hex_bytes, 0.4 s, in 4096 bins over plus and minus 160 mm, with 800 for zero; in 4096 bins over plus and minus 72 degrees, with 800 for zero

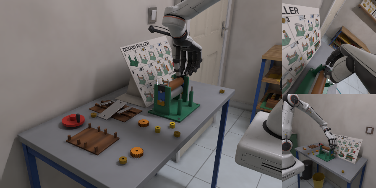R 189 342 1113, 1 100 3, 58 -3 82, 25, tips 21 43 176, 30 89 178, 5 90 178, -18 85 173, -39 86 155. Base. Camera 496, 0 38 93, 100 -1 0

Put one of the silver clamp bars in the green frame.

802805728800800800CEE7FF80A80C80181080080080080080084C80080085F800800800800
